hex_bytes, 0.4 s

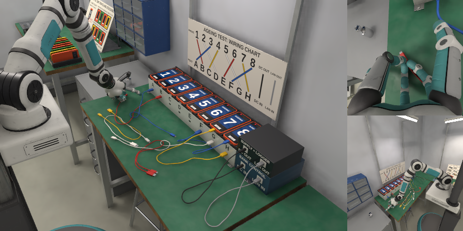R -271 844 1424, 29 77 57, -34 64 -69, 4, tips 0 -9 142, 89 -29 145, 8 8 143, -7 7 144, -89 -29 145. Base. Camera 861, -1 57 82, 100 1 0

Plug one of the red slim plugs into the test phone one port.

802771755800800800FAA800800800800800800800800800800800800800800800800800800
